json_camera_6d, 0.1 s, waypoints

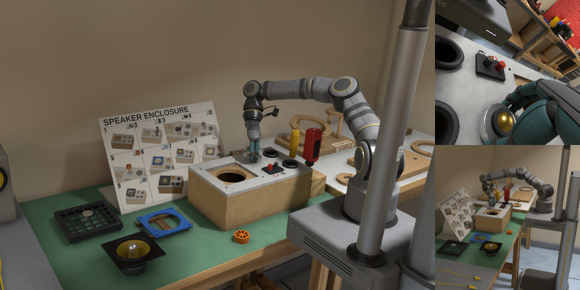R 119 36 1472, -4 92 39, -10 38 -92, 45, tips 13 10 104, 20 68 105, 6 68 105. Base. Camera 729, 5 -92 -38
{"arm": {"position": [0.119, 0.036, 1.472], "rotation": [0.994, 0.077, -0.081, -0.104, 0.381, -0.919], "gripper": 0.045, "thumb": [0.013, 0.010, 0.104], "index": [0.020, 0.068, 0.105], "middle": [0.006, 0.068, 0.105]}, "base": [0.000, 0.000, 0.000]}

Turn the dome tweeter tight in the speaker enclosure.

{"arm": {"position": [0.119, 0.036, 1.471], "rotation": [0.682, 0.305, -0.665, -0.730, 0.228, -0.644], "gripper": 0.031, "thumb": [0.014, 0.028, 0.102], "index": [0.019, 0.058, 0.104], "middle": [0.006, 0.058, 0.103]}, "base": [0.000, -0.001, 0.000]}
